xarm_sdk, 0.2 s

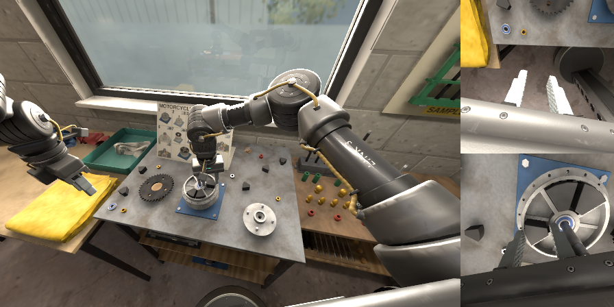R 523 24 104, 0 0 -100, -8 100 0, 41. L 430 361 250, 0 0 -100, -49 -87 0, 33. Base. Head -7 43. Camera 133 -10 613, 73 -9 -68, -12 -99 0
right.set_servo_cartesian([523.1, 23.8, 104.3, 179.8, -0.2, -175.6])
right.set_gripper_position(317)
left.set_servo_cartesian([430.2, 361.3, 250.5, 180.0, 0.2, -29.3])
left.set_gripper_position(255)
base.move(0.0, 0.0, 0.0)
head.move(-7.1, 42.7)

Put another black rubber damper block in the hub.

right.set_servo_cartesian([523.2, 23.9, 103.7, 179.8, -0.2, -175.5])
right.set_gripper_position(361)
left.set_servo_cartesian([430.3, 361.1, 250.4, 180.0, 0.2, -29.3])
base.move(0.1, 0.0, 0.0)
